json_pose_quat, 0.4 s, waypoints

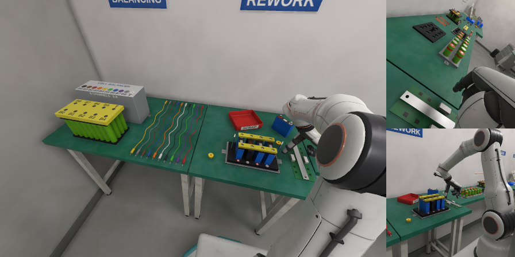R 584 -240 50, 0 -1 -100, -1 -100 1, 98, tips 21 -14 175, 21 148 176, 8 62 105, -14 57 94, -30 55 85. Base. Camera 23 174 626, 72 16 -67, 22 -98 0
{"arm": {"position": [0.584, -0.240, 0.050], "rotation": [0.007, 1.000, -0.003, 0.000], "gripper": 0.098, "thumb": [0.021, -0.014, 0.175], "index": [0.021, 0.148, 0.176], "middle": [0.008, 0.062, 0.105], "ring": [-0.014, 0.057, 0.094], "little": [-0.030, 0.055, 0.085]}, "base": [0.000, 0.000, 0.000]}

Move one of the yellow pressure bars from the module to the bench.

{"arm": {"position": [0.583, -0.233, 0.100], "rotation": [0.007, 1.000, 0.014, 0.000], "gripper": 0.067, "thumb": [0.021, 0.008, 0.177], "index": [0.021, 0.125, 0.178], "ring": [-0.014, 0.057, 0.093], "little": [-0.030, 0.056, 0.084]}}
